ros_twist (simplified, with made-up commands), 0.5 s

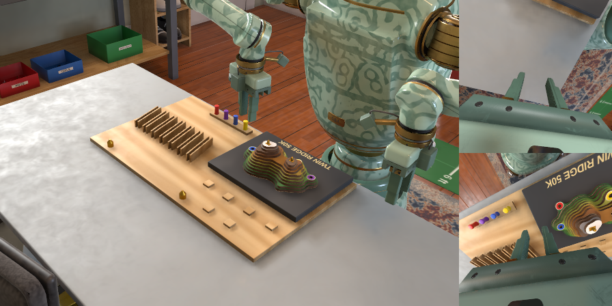R 406 -85 115, 0 0 -100, 7 100 0, 27. L 397 355 144, 0 0 -100, -98 -18 0, 44. Base. Camera 1154 757 755, -53 -64 -56, -78 62 3

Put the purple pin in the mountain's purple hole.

right_twist: {linear: {x: -0.068, y: -0.226, z: -0.069}, angular: {x: 0.01, y: -0.01, z: -0.99}}
right_gripper: {position: 0.027}
left_twist: {linear: {x: 0.000, y: 0.000, z: 0.000}, angular: {x: 0.00, y: 0.00, z: 0.00}}
left_gripper: {position: 0.044}
cmd_vel: {linear: {x: 0.000, y: 0.000}, angular: {z: 0.000}}
